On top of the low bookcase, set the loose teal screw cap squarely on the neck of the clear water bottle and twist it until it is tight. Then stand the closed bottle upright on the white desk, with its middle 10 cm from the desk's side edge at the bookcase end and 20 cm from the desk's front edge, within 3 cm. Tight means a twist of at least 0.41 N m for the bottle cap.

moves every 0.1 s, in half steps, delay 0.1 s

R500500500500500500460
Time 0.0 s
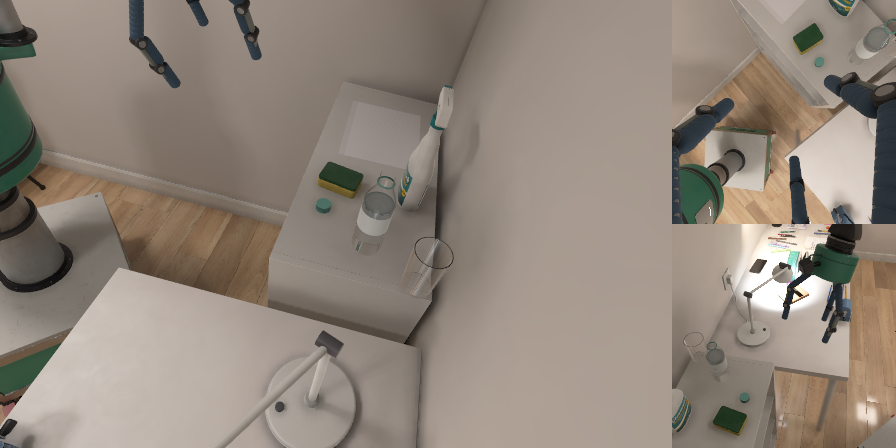C548 R463572392526591531595480477128e340440407

R510512502494486498460
R526532503484466494460
R544552507478448493500
R552560507474438493500
R554562506472432493460
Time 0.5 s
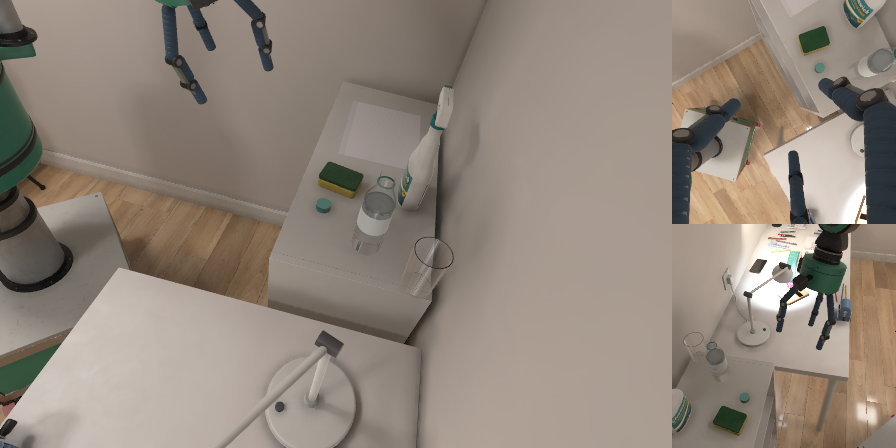C548 R469580393521594527597476506103e347443406

R556562508474430493470
R554562508476430495500
R554564506476430497500
R554564506478428497500
R554562506478428499500
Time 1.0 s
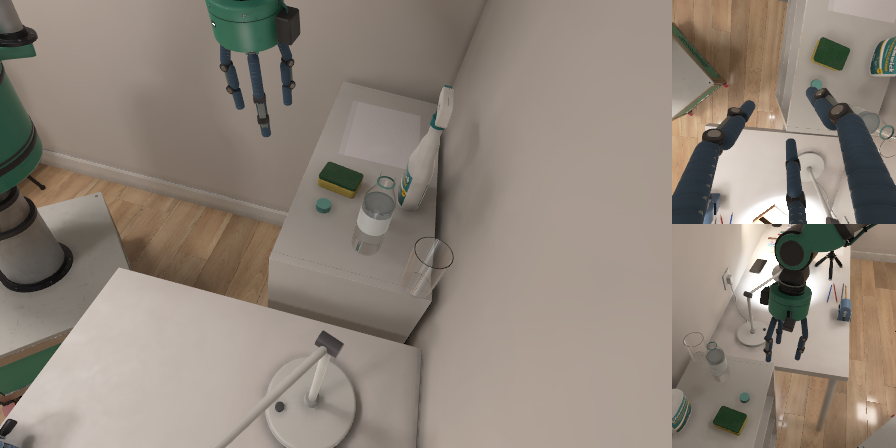C548 R483596395511598515572481567070e368453406

R554564506480428501500
R556564508482428503500
R556562506484428504500
R556562506484428506500
R554564508488426504500
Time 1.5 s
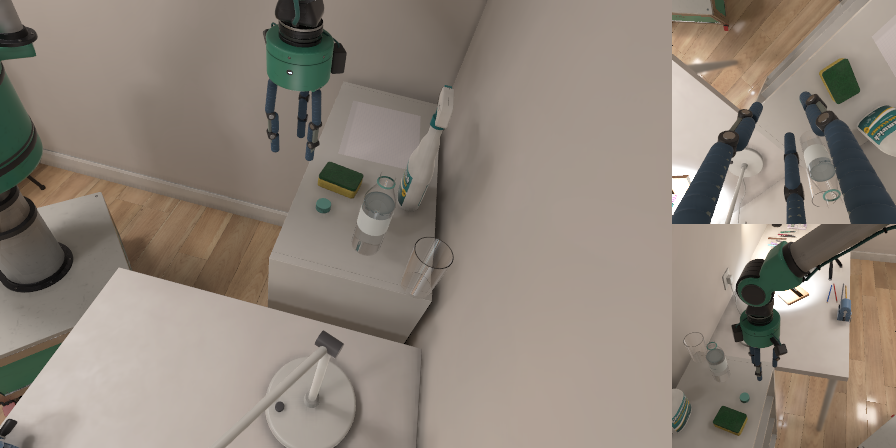C548 R498613396502600504515496599060e389467408

R556566508494426500500
R554568506498428498500
R552570509500432498500
R544570509500452498500
R532566505500478498500
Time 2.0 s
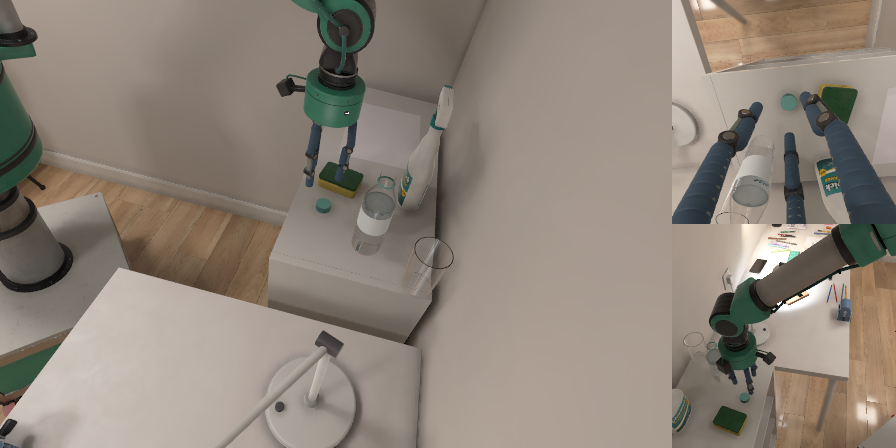C548 R512631398499600500453500588060e406484410

R516546504
R506522500
hold
hold
R500504500
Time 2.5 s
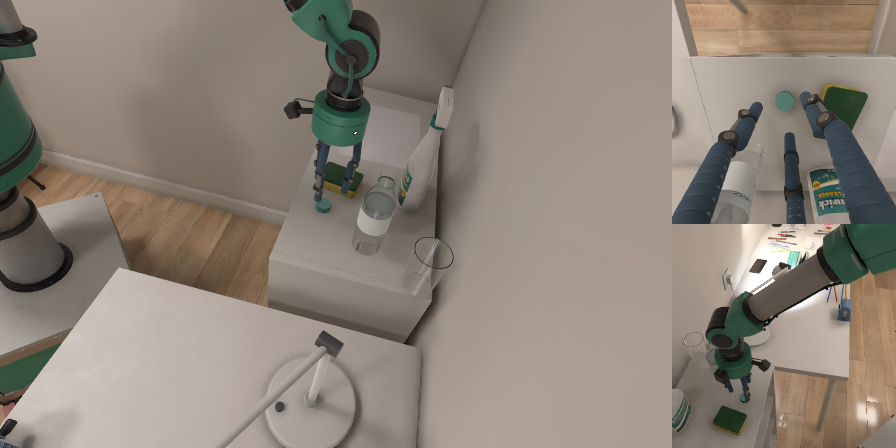C548 R515638399500600500449500586060e412491410

R498530500
R498558502
R498570502
R500556502
R500530500
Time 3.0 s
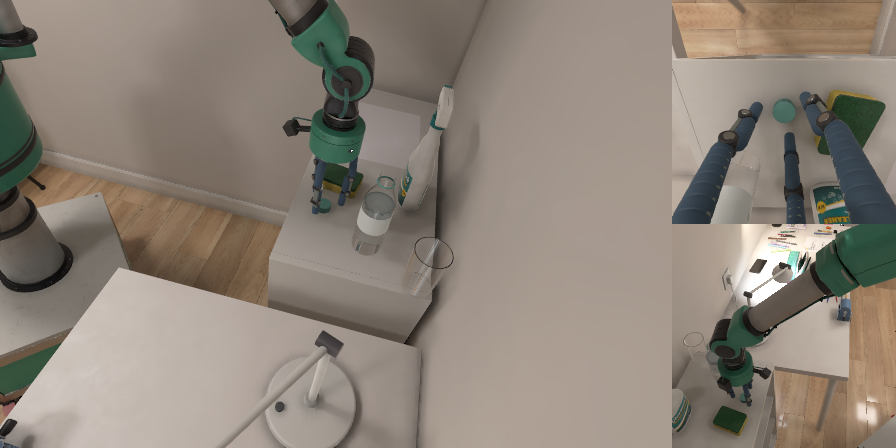C548 R515650399499600500449500586060e415496410

hold
hold
hold
R498500500500500500460
R498500500500500500460
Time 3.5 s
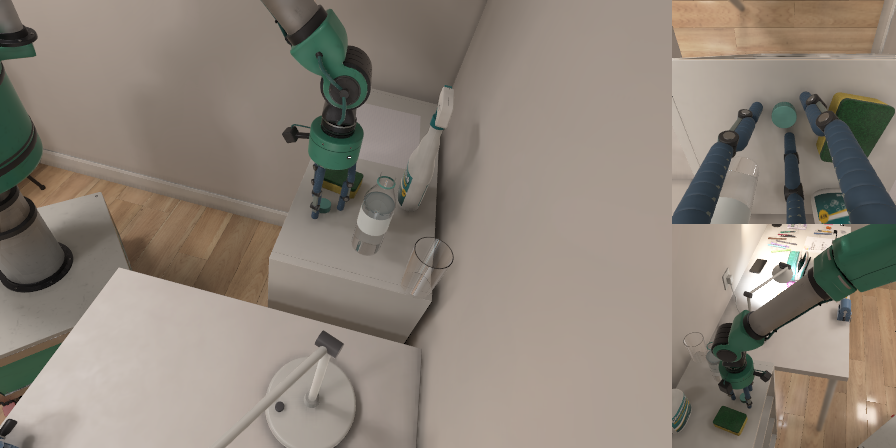C548 R515652399500600500449500586060e416498410

R500498500500500500460
R500500500
R500500500500500500460
R500500500500500500467
R500496500
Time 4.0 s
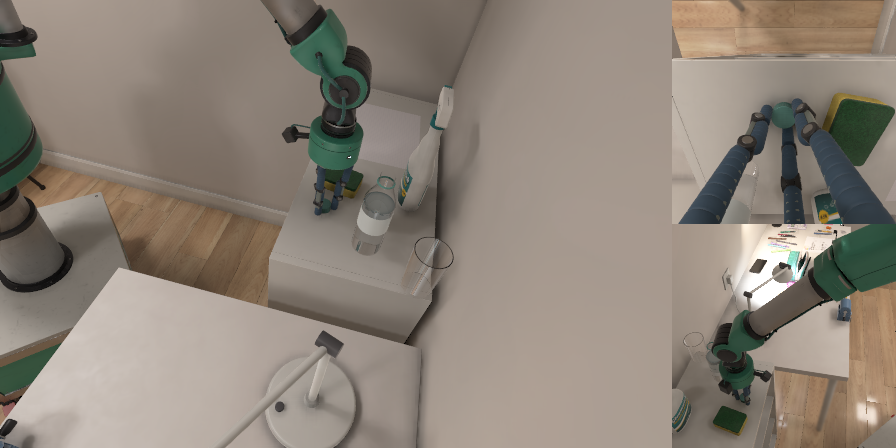C548 R515652399500600500449500586032e416498410

R500472500
R500444500500496500500
R500416500500472500500
R500404500500446500500
R500396500500428500500
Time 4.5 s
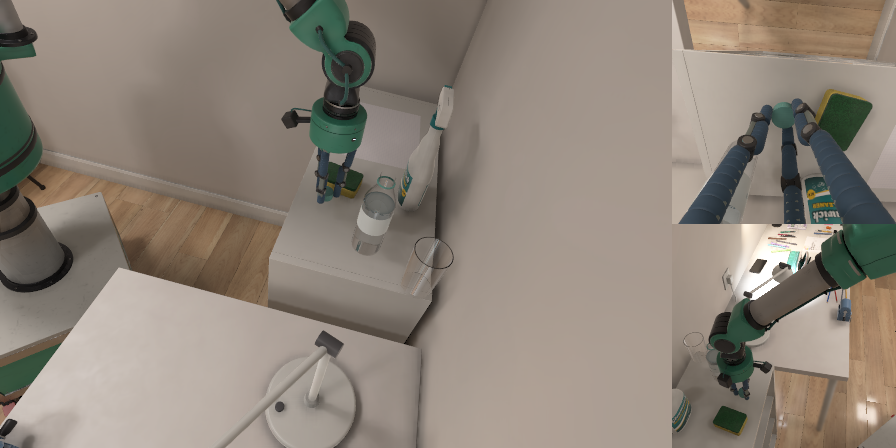C548 R515640399500600500438501579032e412493410

R500394500500422500500
R502398496500420502500
R506398494500418502500
R514398488500418502500
R519402481500420502500
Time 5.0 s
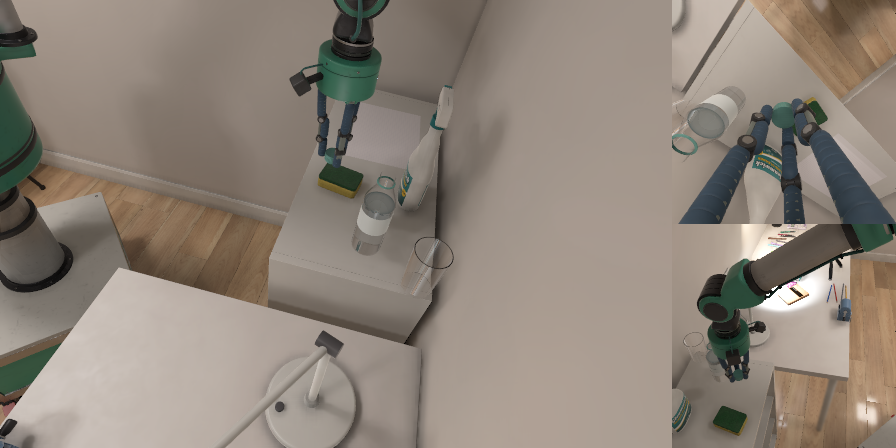C548 R516613398501600500402501520032e403480410

R529408469500420502500
R537416461500420502500
R549432451500418500500
R558448440498420500500
R564466432498422500500
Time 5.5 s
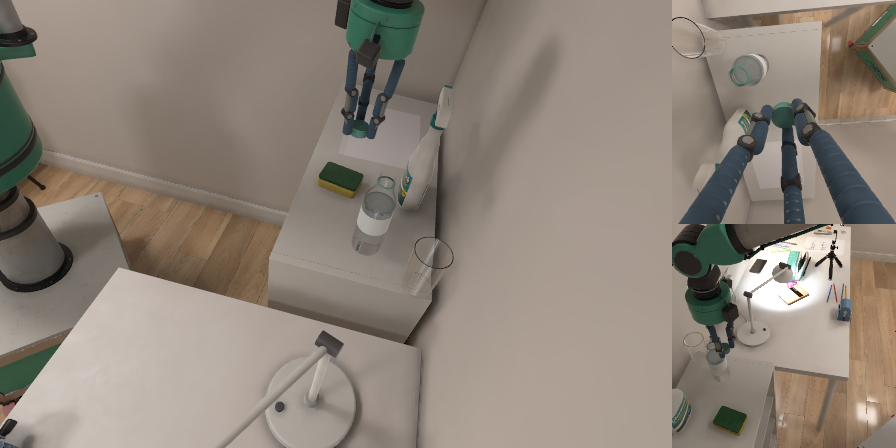C548 R525592389500600501414500449032e404479407

R564482434500426498500
R553496447500440498500
R539500461500456498500
R519502481498476498500
hold
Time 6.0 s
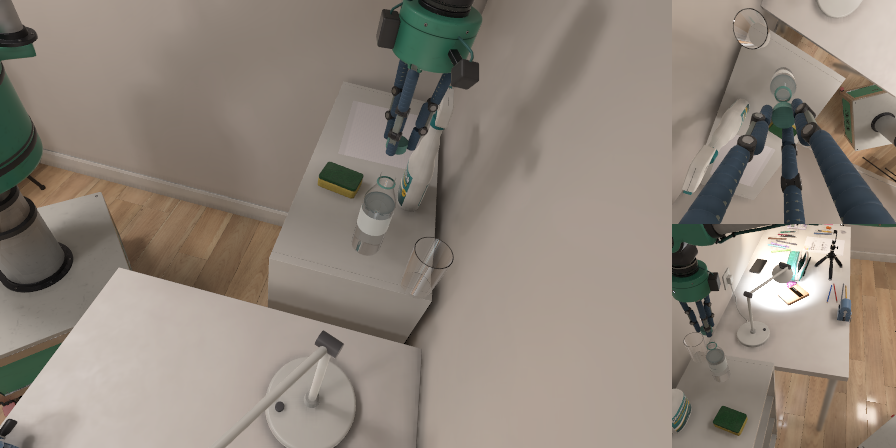C548 R538589375500600501451500413032e414492399

R498500498
R500500500
hold
hold
hold
hold
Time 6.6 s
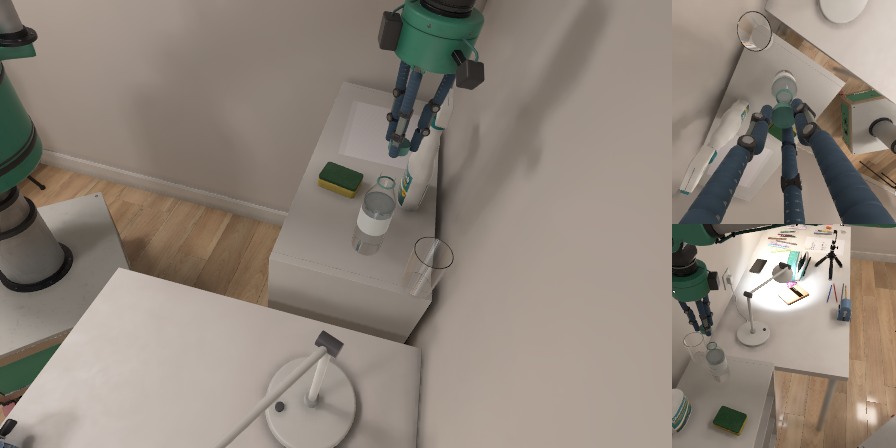C548 R538589375500600500453500412032e415492399

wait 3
R500518500
R498536500
R498552500
R498546502
R498540502
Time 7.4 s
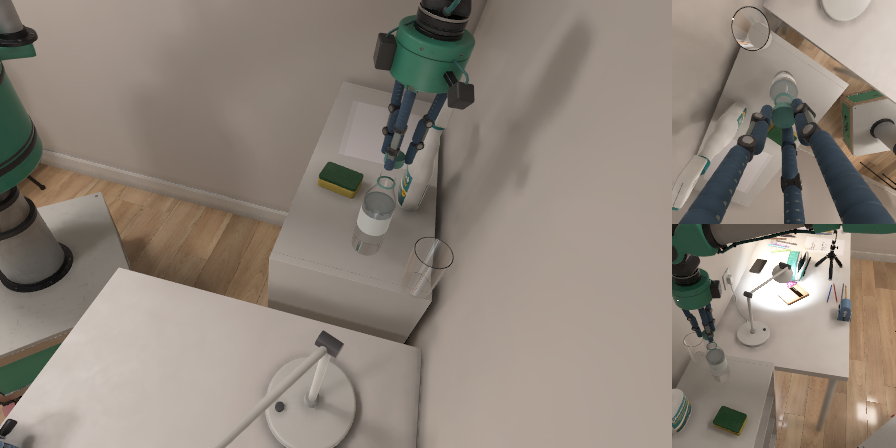C548 R538596375500600500452500412032e416494399

R500536500
R500528500
R500518500
R500508500
hold
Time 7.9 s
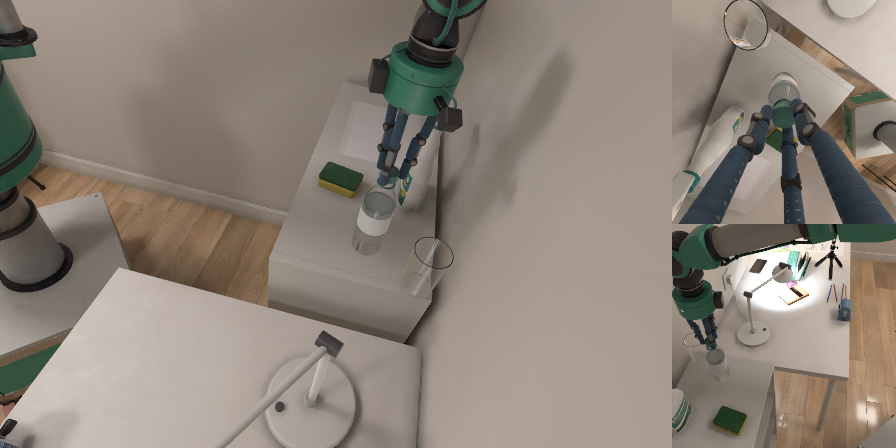C548 R538604375500600500452500412032e417497399

hold
hold
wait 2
R498504500
R498512500500502500500
R500518500500516500500
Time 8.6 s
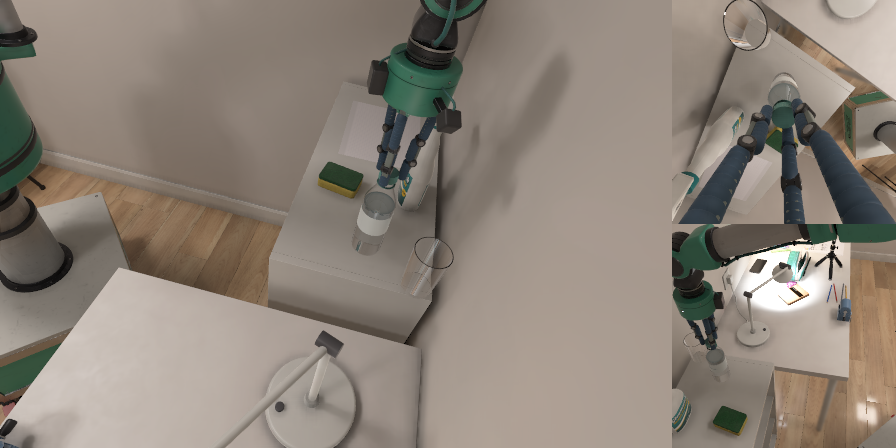C548 R538605375500600500452500412032e417497399

R500520500500534500500
R500520500500564500500
R500520500500592500500
R500520500500606500500
R500520500500608500500
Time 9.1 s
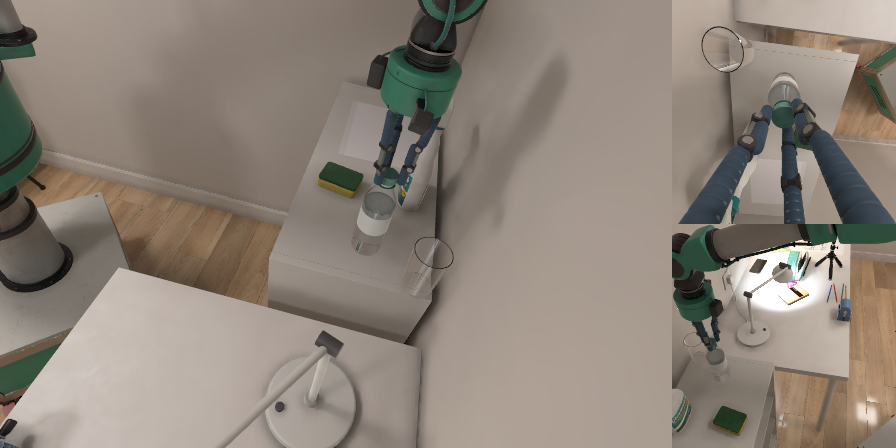C548 R538605375500600500415500448032e417497399

R500520500500610500500
R498520500500610500500
R498520500500608500500
R498520500500608500500
R500520500502610500500
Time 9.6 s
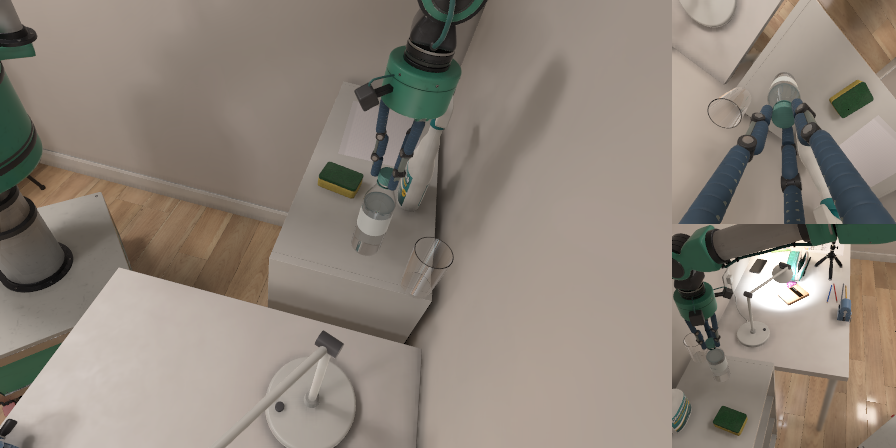C548 R538605375500600500408500540032e417498399

R500520500500610500500
R500518500500608500500
R500518500500608500500
R498518500500608500500
R498518500500610500500
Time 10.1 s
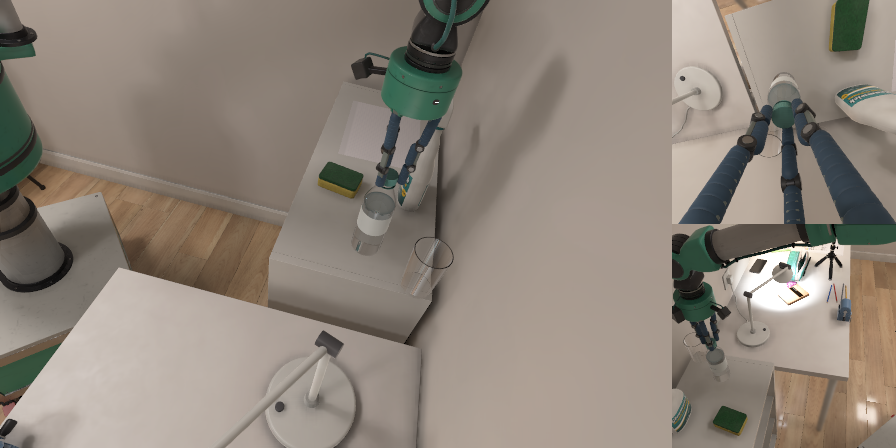C548 R538605375500600500481500598032e418498399

R498518502500610498500
R500518500500610498500
R500518500500610500500
R500518500500608500500
R500516500500608500500
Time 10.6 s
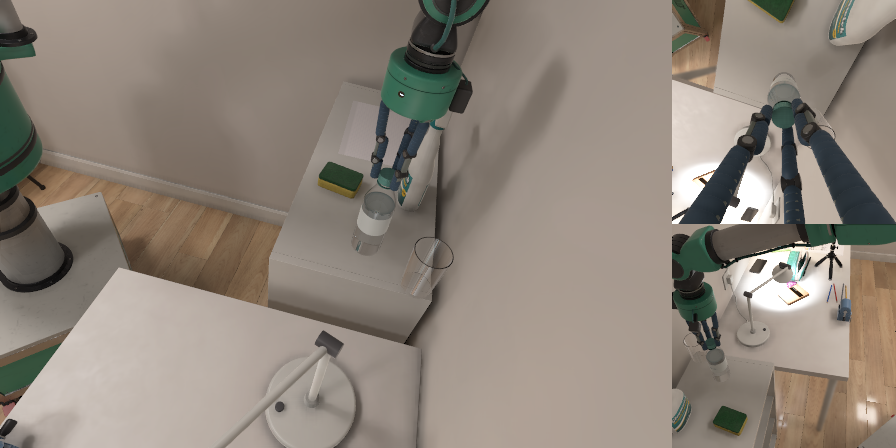C548 R538606375500600500577500564032e418498399

R498516502500610498500
R500516500500610500500
R500516500500610500500
R500518500500606500500
R498528500500584500500
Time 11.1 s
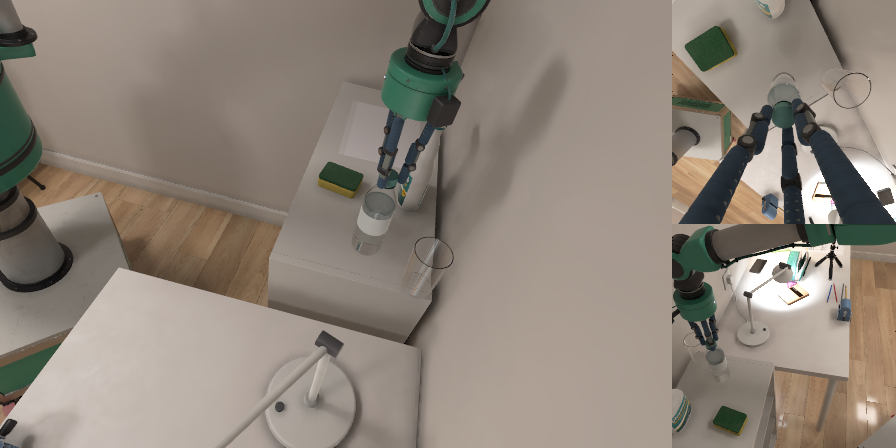C548 R538606375500600500598500483032e418498399

R496542500500558500500
R498552502500544500500
R498560502500542500500
R498562500500546502500
R496564500500552502500
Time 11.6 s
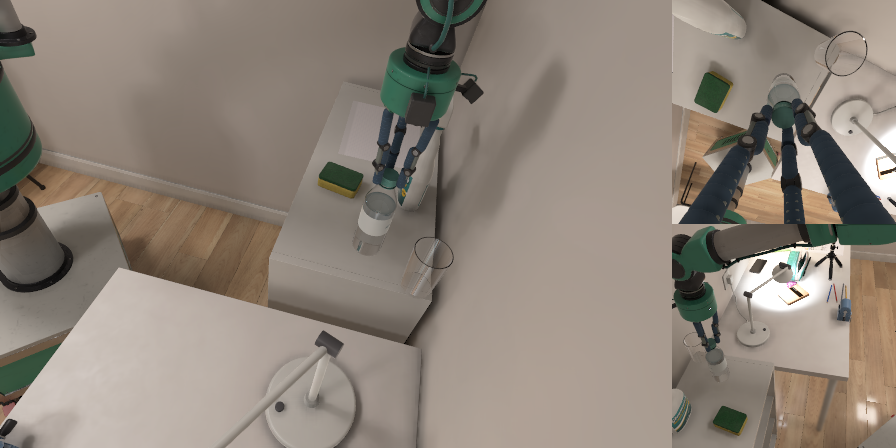C548 R539606375501600500579499439032e418498399

R494564500502556502500
R492564500502556502500
R494562502502554504500
R494562504502552502500
R494562504502536502500
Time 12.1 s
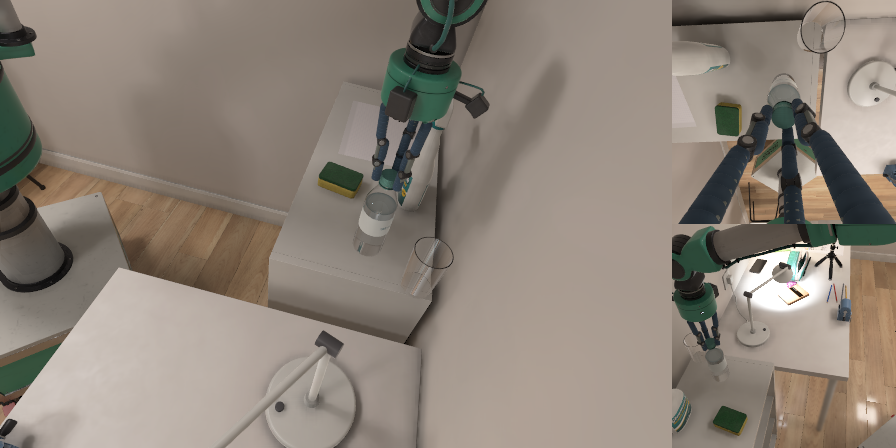C548 R539606375501600499543499410032e418498399

hold
R494562502502506504500
hold
hold
R494566502502522502500
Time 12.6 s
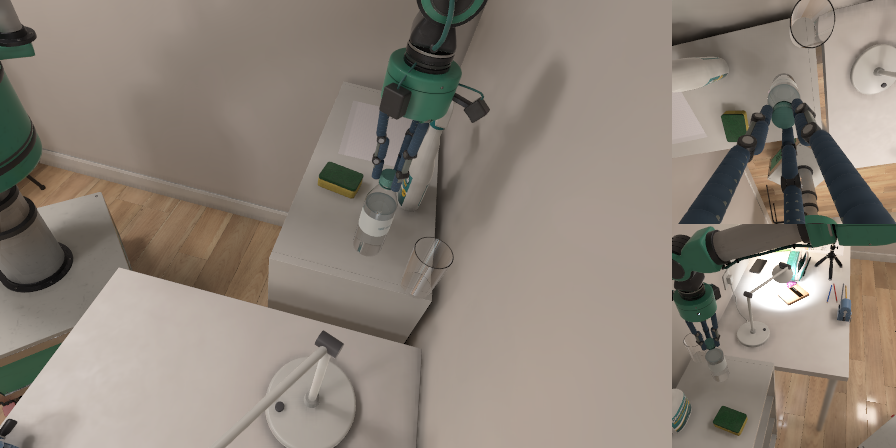C548 R539606375501600499533499406032e418499399

R494568502502540502500
R494568502502532502500
hold
hold
R494558502502504504500
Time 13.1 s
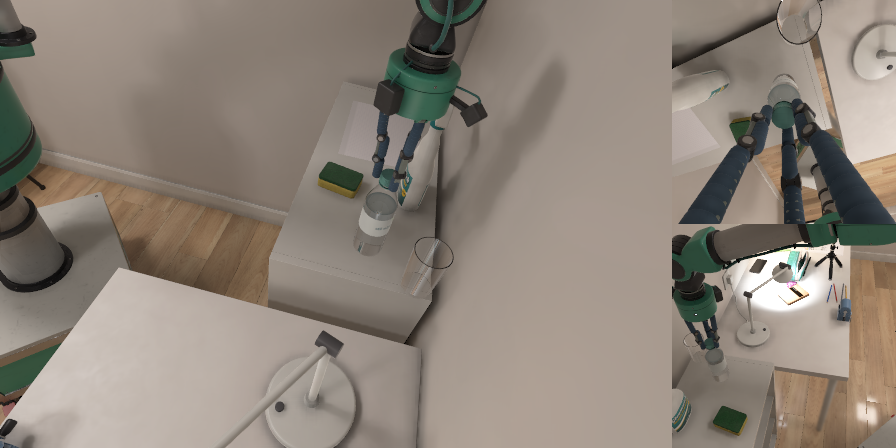C548 R539606375502600499517499401032e418498399

R494546502
R494534502
R494524502
R494512502
R494502502
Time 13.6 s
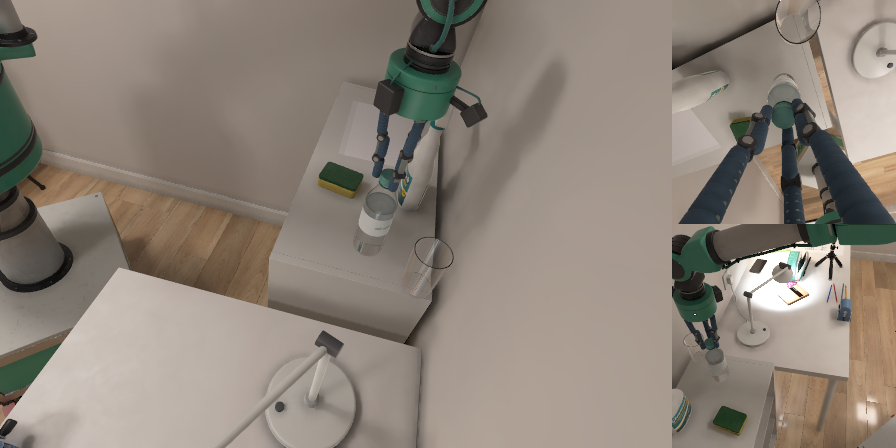C548 R539606375501600499515499401032e417498399

R494500502
hold
hold
R500500500500500502540
R500500500500500502540
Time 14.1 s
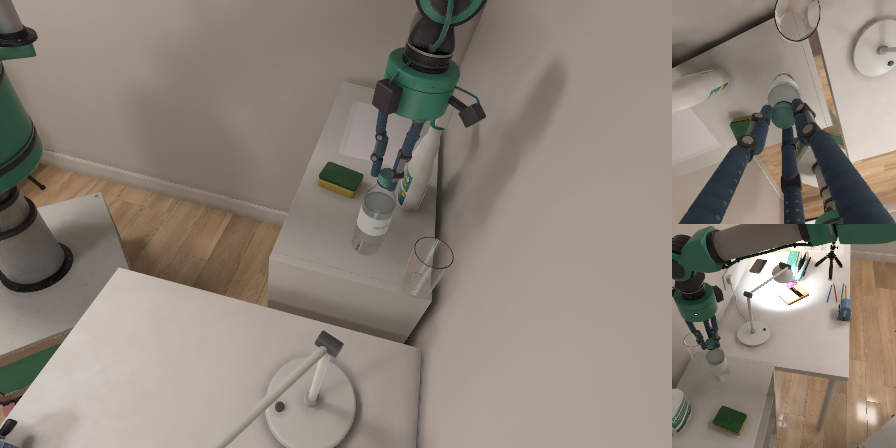C548 R538606375501600500515500401032e417497399

R498500500502500502540
R498500500502500500540
R498500500500500500540
R500500500500500500540
R500500500500500502528
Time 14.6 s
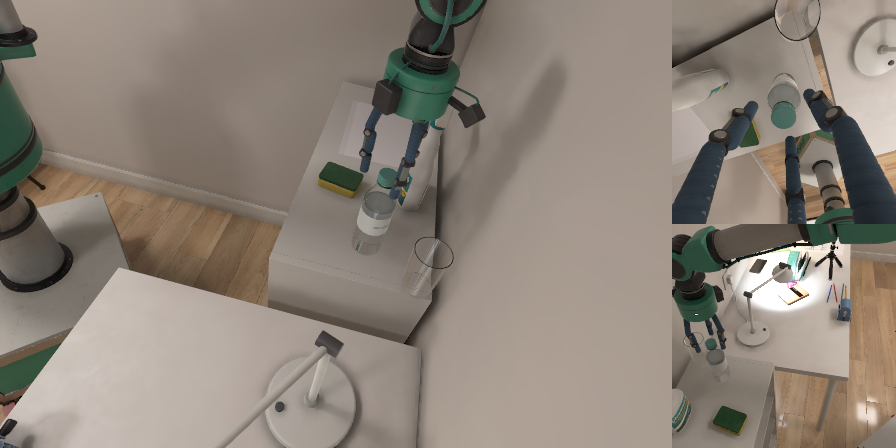C548 R538606375501600500515500401078e417497399

hold
R500500500500500500500
R500498500
R498506500498496492500
R498522502495490478500
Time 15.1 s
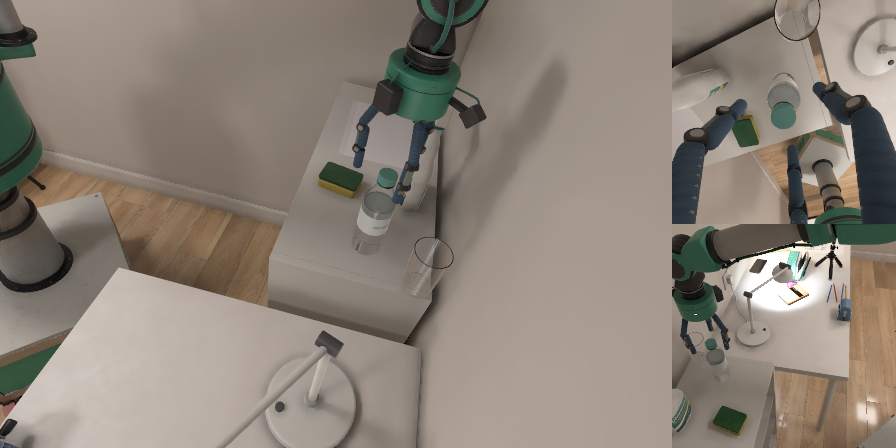C548 R538606375501600500515500401100e417498399

R494534502493486468500
R494536500491484462500
R494538500489484462500
R492536500487484462500
R492536502487488462500
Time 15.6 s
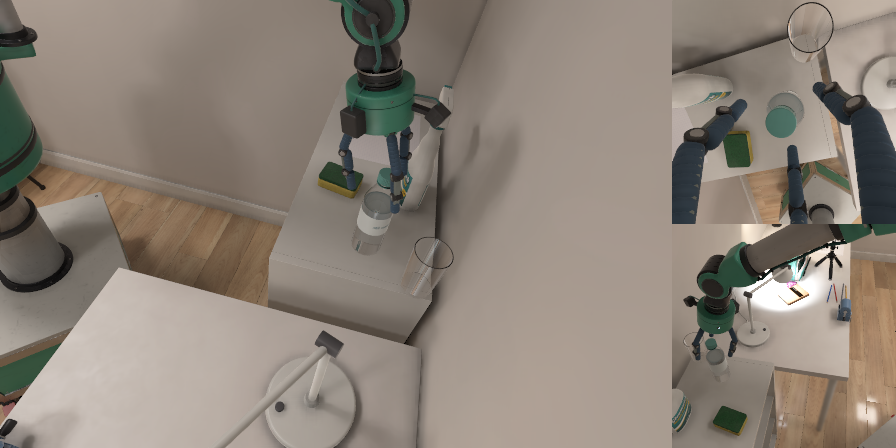C548 R537615375529596495526487404100e406486401

R494538502489494460500
R494538502491498460500
R492540500491500458500
R492538502493500458500
R492538502493500458500
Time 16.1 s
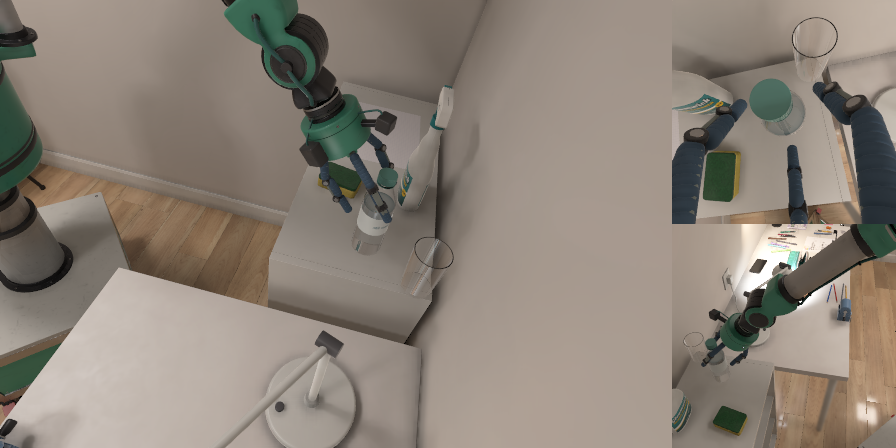C548 R536625376559580488522469407100e398481403

R494530500493500468500
R494516500495500482500
hold
hold
hold
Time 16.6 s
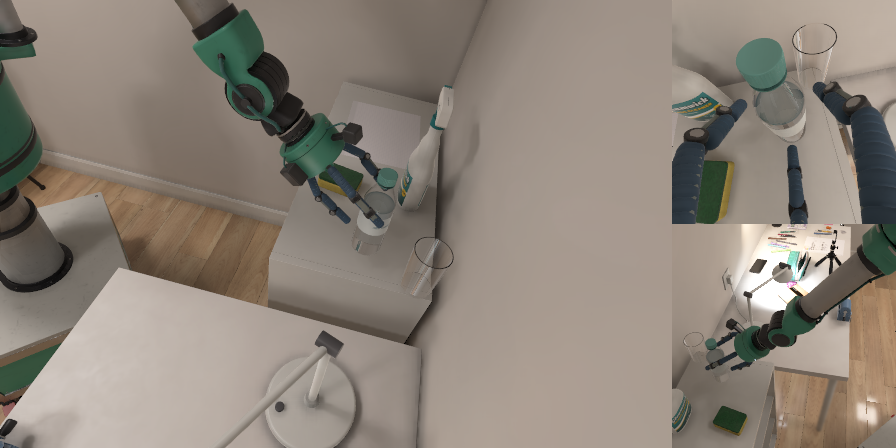C548 R534630376573567486516463409100e397485403

R500500500500500500460
R500500500500500500460
R500500500500500500460
hold
R500498500500500500460
R500498500500500500490
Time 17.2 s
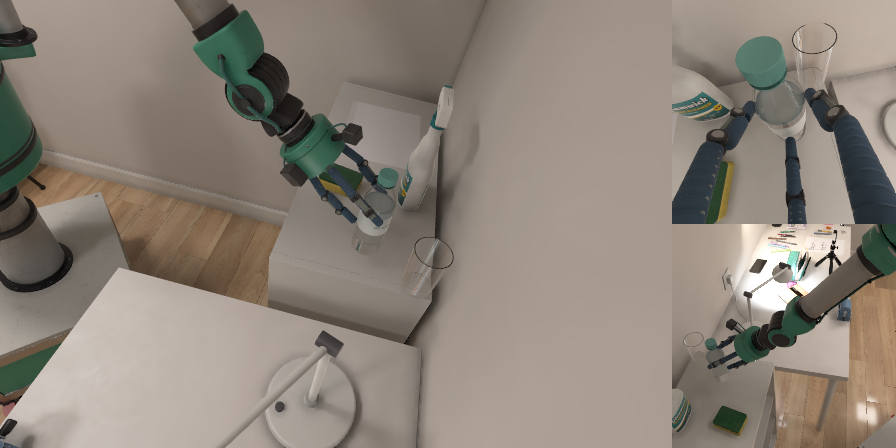C548 R534630376573567486516463409072e397485403

R498484498500500500490
R492456496500500500490
R472436485500502498500
R439438470500506498500
R411464456500508500500
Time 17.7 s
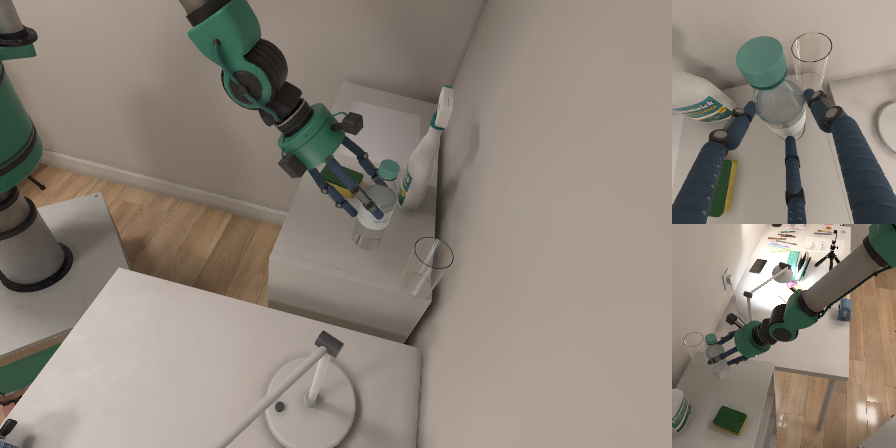C548 R530621374573567485515463408072e390477402

R399482451500508500500
R394494447500510500500
R394500445500512500500
R394500445500512500500
R394500447500512500500
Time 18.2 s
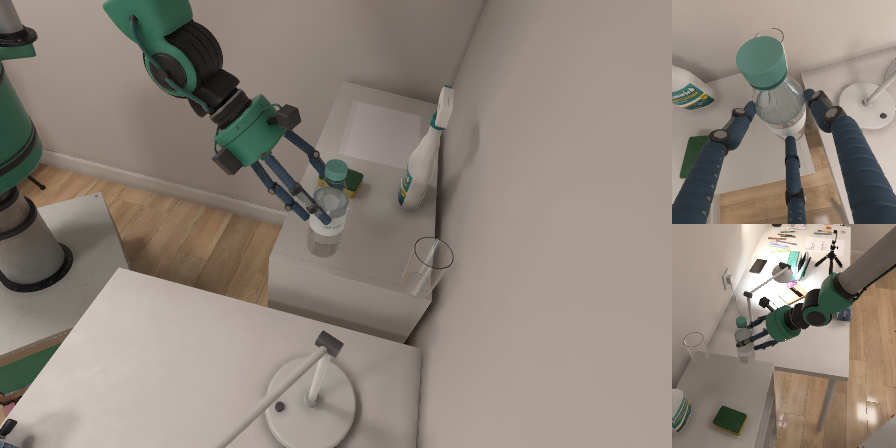C548 R507618362572567480508463407072e377469399

R394500445500512500500
R394498447498514500500
R394498447498514500500
R394498447500514502500
R394504445500516502500
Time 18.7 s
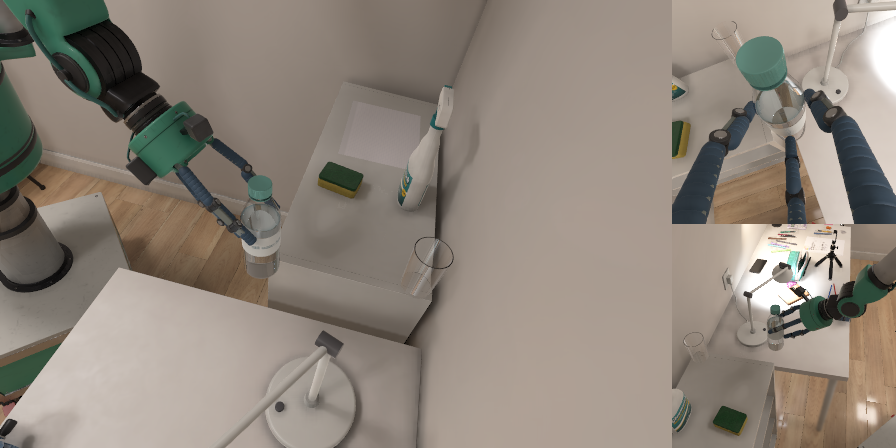C548 R480618349569566472498463407072e364463396

R394514445500516500500
R405536453498514500500
R415560458498514500500
R437584468500512500500
R461602479
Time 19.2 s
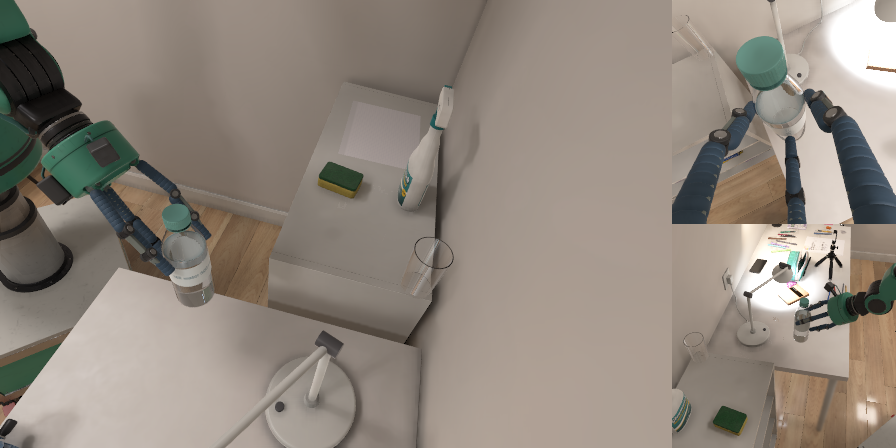C548 R456625336565567464487463408072e356462391

R480602489500504502500
R490588498
R496556502
R498526502
hold
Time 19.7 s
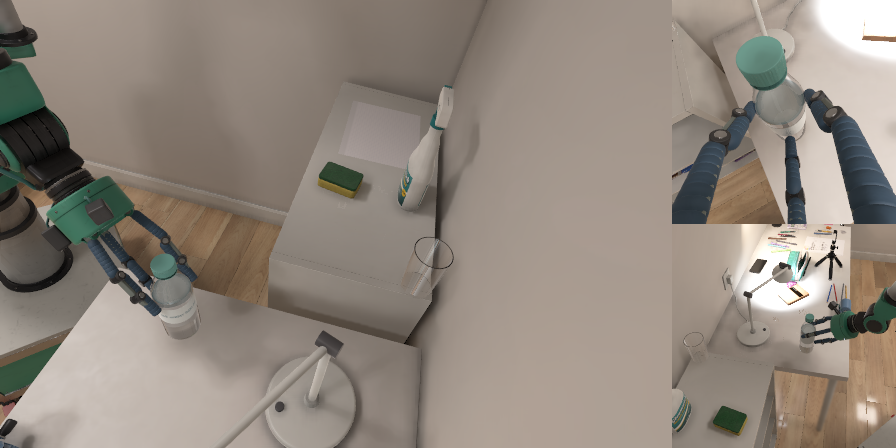C548 R450648333564567462484463408072e368477382

hold
Re520496487
Re520496487
R500498500498500498500
R500498500
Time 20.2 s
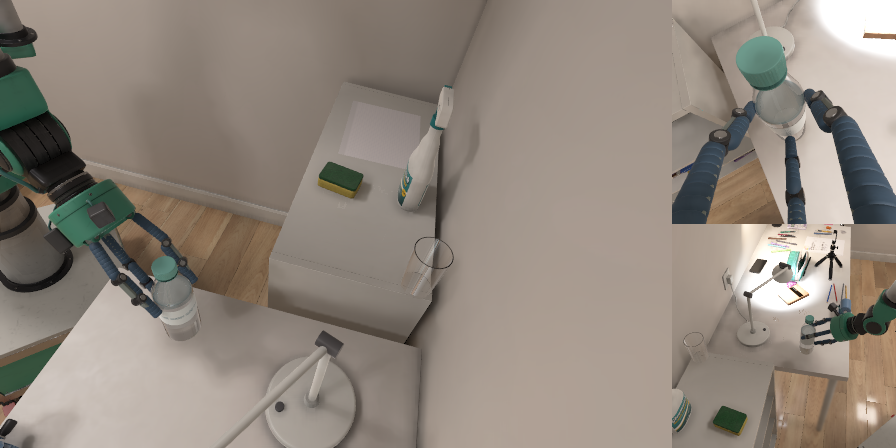C548 R450649333563567462484463408072e370477381

hold
hold
R500508500
R498518500
R498524500
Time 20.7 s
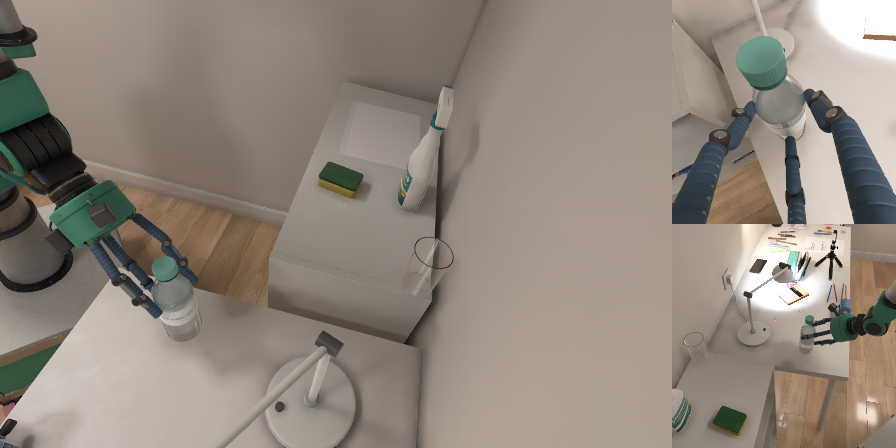C548 R450650333564567462484463409072e372479380

R498520500
R500514500
R500512500
hold
hold
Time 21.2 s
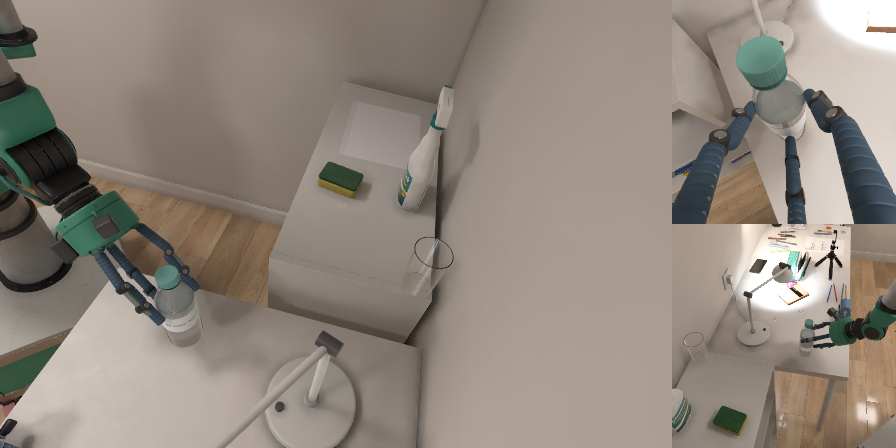C548 R450655333564567462484463409072e374482379

hold
R500502502
R500504500
R500506500
hold
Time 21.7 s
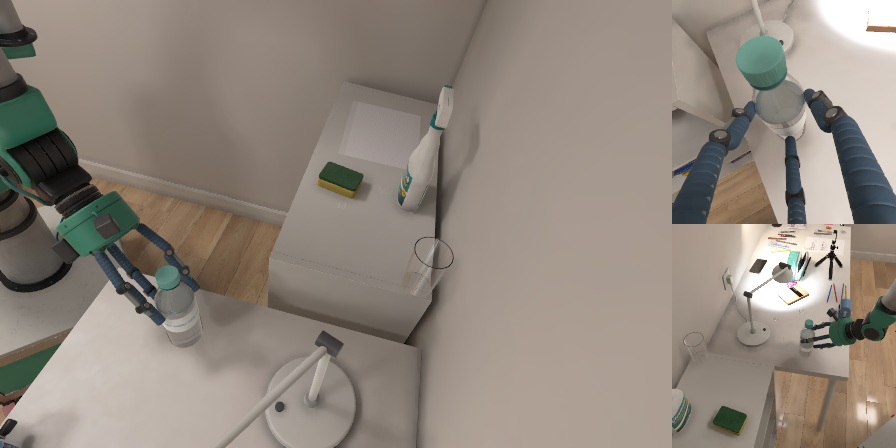C548 R450655333564567461484462409072e374482379

hold
R500508500500500500532
hold
hold
hold
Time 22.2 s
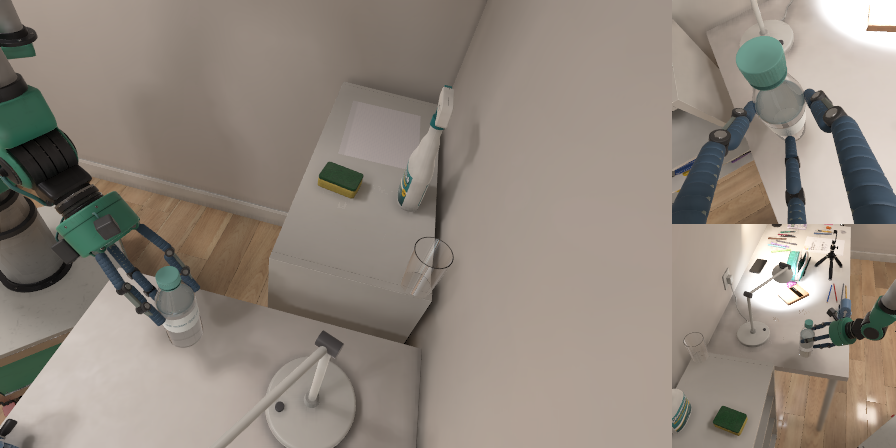C548 R450655333564567462484463409072e374482379

hold
R498498502
hold
hold
R490486506
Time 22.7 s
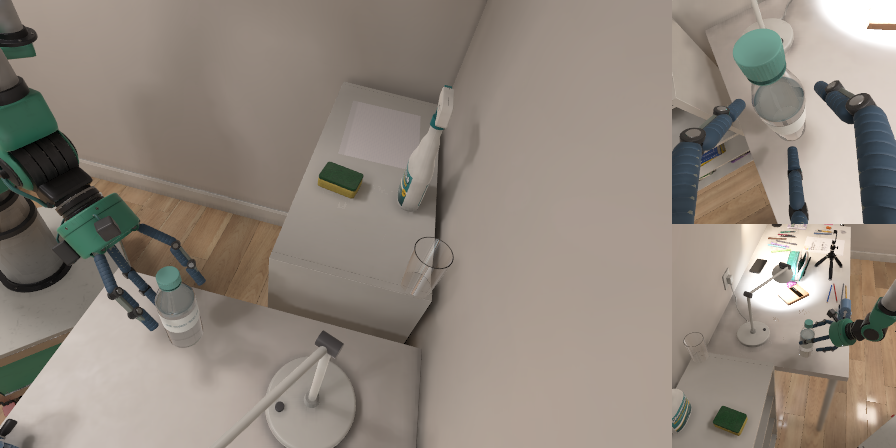C548 R450656333564567462484463409104e375483378

R470464517
R451438529
R437424538
R437424538
R441432534
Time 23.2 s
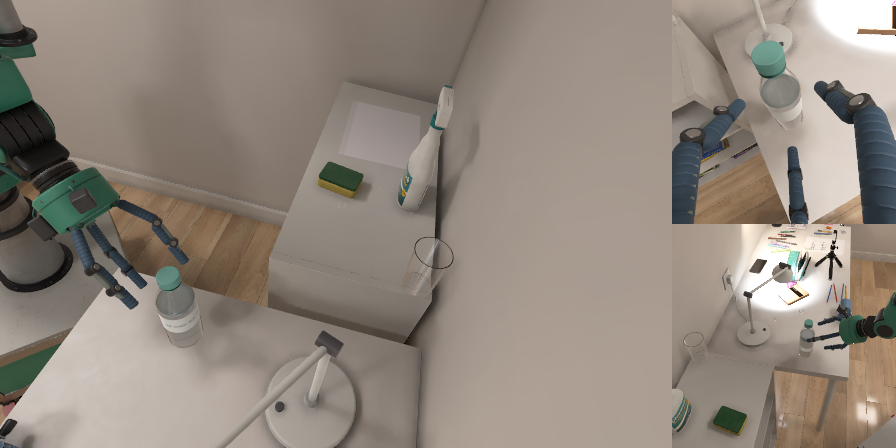C548 R441645338564567462484462409104e365473384

R459452523
R480476513
hold
hold
hold
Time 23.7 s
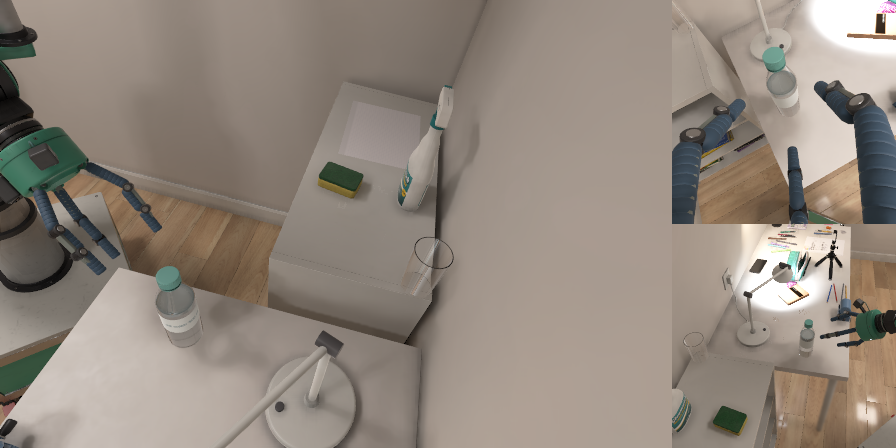C548 R432635344564567462484463409104e354463391

hold
hold
hold
hold
hold
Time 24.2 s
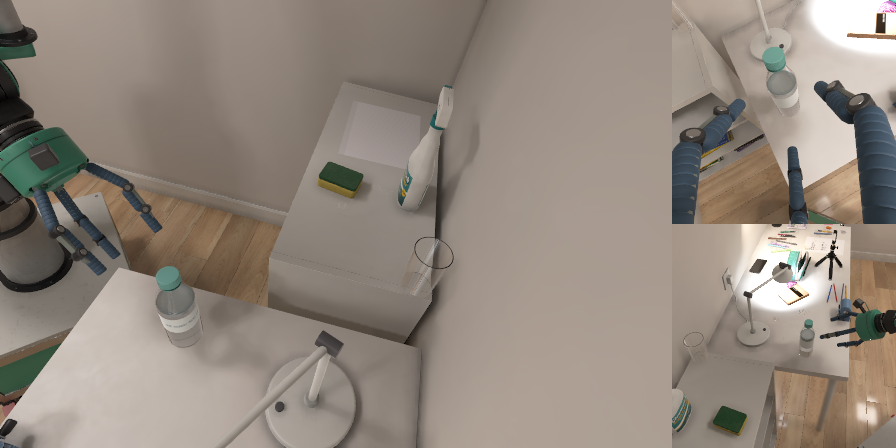C548 R432635344564567462484463409104e354463391

hold
hold
hold
hold
hold
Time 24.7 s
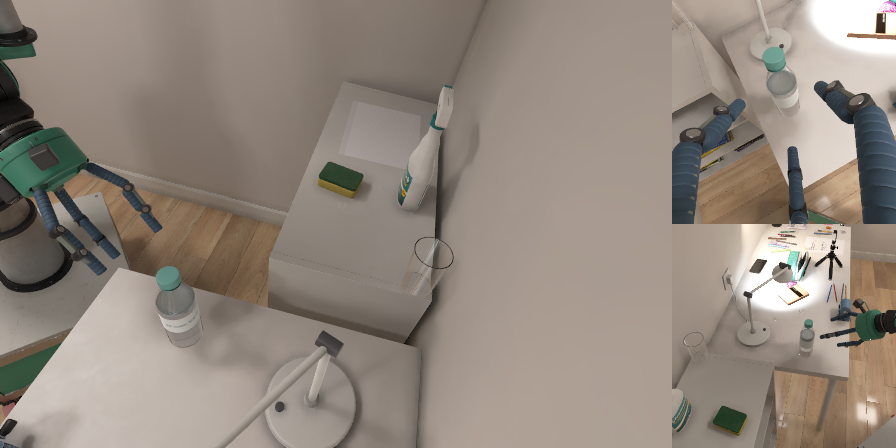C548 R433635344564567462484463409104e354463391

done
